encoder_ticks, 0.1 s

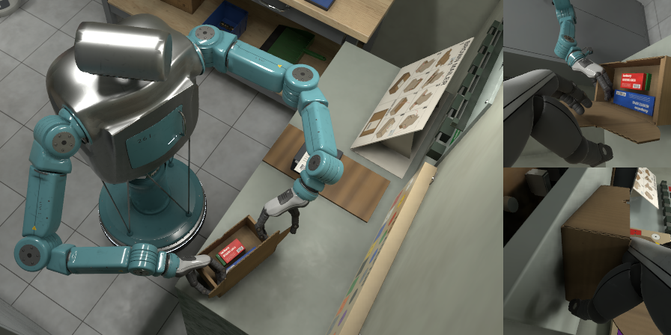R joints 44 45 -44 111 51 -37 -58, 585 -144 875, 81 3 -59, 2 100 7, 23, tips 15 27 124, 21 65 126, 4 66 125. L joints 106 23 -83 63 125 -71 -94, 612 48 1035, 40 -24 -88, 53 85 0, 60, tips 15 -9 125, 21 -84 125, 4 -84 125. Torso joints 239. Base. Camera 829 -365 2209, -30 36 -88, 67 74 8
2544,2556,1551,3310,2623,1628,1385,23,15,27,124,21,65,126,4,66,125,3254,2312,1100,2769,3470,1244,980,60,15,-9,125,21,-84,125,4,-84,125,239,0,0,2048

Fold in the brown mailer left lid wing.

2537,2555,1548,3303,2621,1640,1378,16,15,31,124,21,59,126,4,61,125,3232,2316,1100,2777,3460,1258,973,60,15,-9,125,21,-84,125,4,-84,125,239,0,0,2048
